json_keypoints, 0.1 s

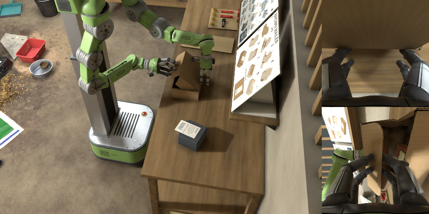R 427 -45 943, 100 1 -2, -2 -1 -100, 5, tips 19 -9 146, 18 11 146, -18 10 146, -18 -13 147. L 606 1 872, 6 1 -100, -1 100 1, 111, tips 19 64 146, 18 -64 146, -18 -64 147, -18 64 146. Base. Camera 728 -1455 2286, -18 63 -76, 97 23 -4
{"right": {"points": [306.8, -46.0, 945.1, 427.0, -45.0, 955.5, 426.6, -45.3, 930.9], "thumb": [18.5, -9.4, 145.6], "index": [18.4, 11.2, 146.5], "middle": [-18.4, 10.5, 146.3], "ring": [-18.4, -12.6, 146.5]}, "left": {"points": [598.6, 0.2, 991.9, 605.1, 66.9, 872.6, 606.1, -64.5, 871.6], "thumb": [18.8, 63.8, 146.1], "index": [18.4, -63.6, 146.3], "middle": [-18.4, -63.7, 147.1], "ring": [-18.4, 64.0, 146.3]}, "base": [0.0, 0.0, 0.000]}

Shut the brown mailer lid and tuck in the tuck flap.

{"right": {"points": [309.6, -44.3, 948.6, 431.0, -45.6, 958.9, 427.1, -45.5, 916.5], "thumb": [18.5, -22.5, 145.6], "index": [18.4, 22.2, 145.4], "middle": [-18.4, 21.4, 145.3], "ring": [-18.4, -23.6, 146.5]}, "left": {"points": [596.4, -0.3, 991.3, 603.2, 66.4, 871.6, 602.4, -66.5, 871.3], "thumb": [19.6, 64.1, 145.8], "index": [18.4, -64.9, 145.7], "middle": [-18.4, -64.0, 147.0], "ring": [-18.4, 64.2, 146.7]}, "base": [-0.1, -0.1, 0.000]}
